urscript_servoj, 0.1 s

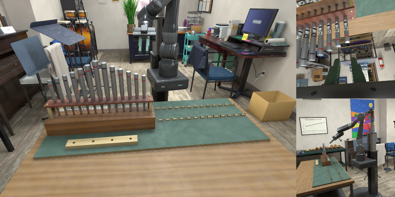R joints 36 3 105 37 27 -46, 428 -261 358, 76 -22 -62, 28 96 0, 22. Torso joints 479. Base. Camera 1214 -416 541, -85 19 -48, 22 98 0
servoj([0.6323, 0.0466, 1.8367, 0.6427, 0.4632, -0.8063])
rq_move(204)
set_torso([0.479])
set_base([0.000, 0.000, 0.0000])

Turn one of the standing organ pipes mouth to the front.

servoj([0.5757, 0.0584, 1.8467, 0.4299, 0.4108, -0.5365])
rq_move(151)
set_base([0.000, 0.000, -0.0002])
